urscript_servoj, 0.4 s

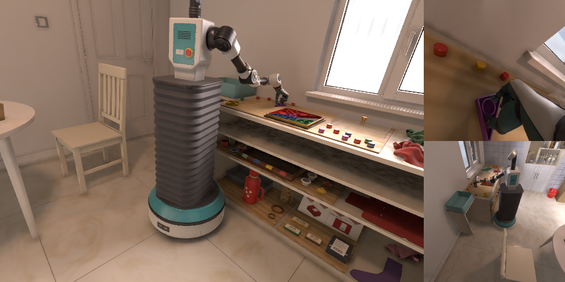R joints 48 12 40 -12 -54 34, 658 -411 828, 1 -1 -100, 81 -59 1, 19, tips 15 24 125, 15 71 125, 7 44 74, -10 40 66, -21 39 59. Torso joints 360. Base. Camera -1129 -728 1215, 82 41 -40, 47 -88 7
servoj([0.8390, 0.2046, 0.6897, -0.2168, -0.9360, 0.6013])
rq_move(205)
set_thumb([0.015, 0.024, 0.125])
set_index([0.015, 0.071, 0.125])
set_middle([0.007, 0.044, 0.074])
set_ring([-0.010, 0.040, 0.066])
set_little([-0.021, 0.039, 0.059])
set_torso([0.360])
set_base([0.000, 0.000, 0.0000])

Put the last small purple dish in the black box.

servoj([0.8160, 0.2129, 0.7957, -0.1973, -1.0162, 0.5780])
rq_move(249)
set_thumb([0.016, 0.031, 0.123])
set_index([0.016, 0.063, 0.123])
set_middle([0.007, 0.044, 0.071])
set_ring([-0.010, 0.040, 0.062])
set_little([-0.020, 0.039, 0.055])
set_base([0.000, 0.000, 0.0001])
